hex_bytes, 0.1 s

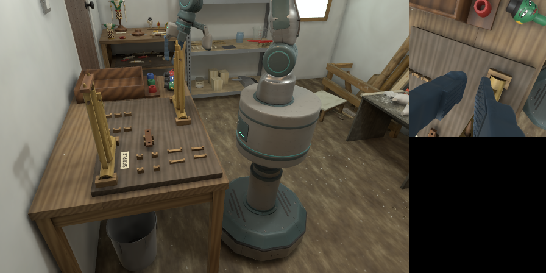R -136 387 1162, -34 94 -7, 91 34 21, 15. Base. Camera 1356, 1 56 83, 100 -2 0

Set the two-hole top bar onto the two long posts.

83F7D18357677B980CD55800800800
